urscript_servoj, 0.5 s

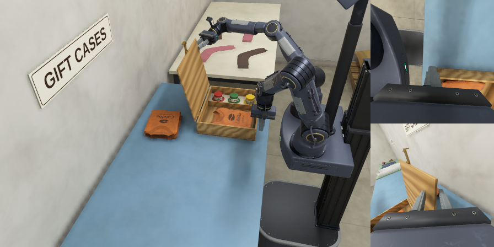R joints 35 50 27 40 34 75 -82, 684 -328 337, 51 81 -29, 82 -56 -12, 34. L joints 2 20 38 134 -39 49 -24, 276 94 135, 1 -1 -100, 100 0 0, 0. Torso joints 511. Base. Camera 276 1348 1113, 23 -76 -61, -97 -26 -5
servoj([0.6045, 0.8663, 0.4679, 0.7048, 0.6009, 1.3087, -1.4290]) # right
rq_move(177) # right
servoj([0.0320, 0.3543, 0.6621, 2.3320, -0.6780, 0.8628, -0.4135]) # left
rq_move(255) # left
set_torso([0.511])
set_base([0.000, 0.000, 0.0000])

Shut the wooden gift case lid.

servoj([0.6791, 0.8350, 0.5284, 0.7938, 0.6418, 1.3607, -1.5579]) # right
rq_move(200) # right
